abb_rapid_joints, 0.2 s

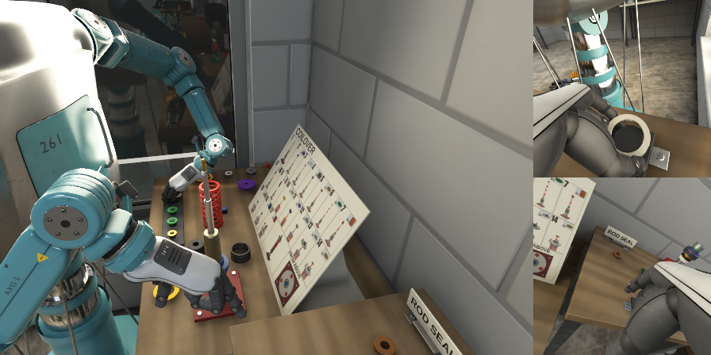R joints 17 17 -5 134 17 -102 23, 439 -220 920, 0 14 -99, 100 -4 0, 72, tips 15 -12 123, 16 105 124, 6 44 74. L joints 49 63 -94 96 105 -72 -85, 172 329 723, -47 24 -85, 45 89 0, 29, tips 15 -17 124, 15 -77 125, 7 -44 63. Torso joints 303. Base. Camera 573 -535 1329, -10 85 -51, 99 12 0
T_ROB_R: MoveAbsJ [16.6,16.6,-4.9,133.6,17.1,-101.8,23.1], vmax, fine, tool0;
T_ROB_R: g_MoveTo 72.0;
T_ROB_R: Set_thumb [15.1,-12.3,123.0];
T_ROB_R: Set_index [15.6,105.5,123.8];
T_ROB_R: Set_middle [6.1,44.0,74.0];
T_ROB_L: MoveAbsJ [48.7,63.3,-93.5,96.1,104.9,-71.7,-85.1], vmax, fine, tool0;
T_ROB_L: g_MoveTo 29.1;
T_ROB_L: Set_thumb [15.2,-16.7,124.4];
T_ROB_L: Set_index [15.3,-77.1,125.4];
T_ROB_L: Set_middle [6.7,-44.5,63.1];
Set_torso [302.5];
Set_base [0.0,0.0,0.0];

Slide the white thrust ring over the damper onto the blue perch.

T_ROB_R: g_MoveTo 71.6;
T_ROB_R: Set_thumb [15.0,-12.0,123.1];
T_ROB_R: Set_index [15.8,105.6,124.2];
T_ROB_R: Set_middle [6.1,44.0,73.8];
T_ROB_L: g_MoveTo 30.6;
T_ROB_L: Set_thumb [15.2,-15.1,124.4];
T_ROB_L: Set_index [15.2,-78.7,125.4];
Set_base [-0.1,0.0,0.0];
